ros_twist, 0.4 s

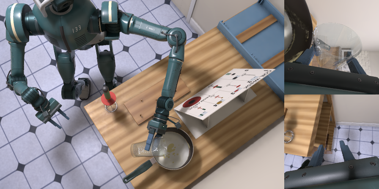R 493 -39 90, 39 48 -78, 77 -64 -1, 45. L 644 378 157, 91 -34 -24, 9 -40 91, 82. Base. Camera 806 316 1331, -33 3 -94, 4 100 1

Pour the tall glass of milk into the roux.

right_twist: {linear: {x: 0.000, y: 0.000, z: 0.000}, angular: {x: 0.00, y: 0.00, z: 0.00}}
right_gripper: {position: 0.045}
left_twist: {linear: {x: 0.001, y: -0.017, z: 0.008}, angular: {x: 0.67, y: 0.04, z: -0.02}}
left_gripper: {position: 0.074}
cmd_vel: {linear: {x: 0.000, y: 0.000}, angular: {z: 0.000}}
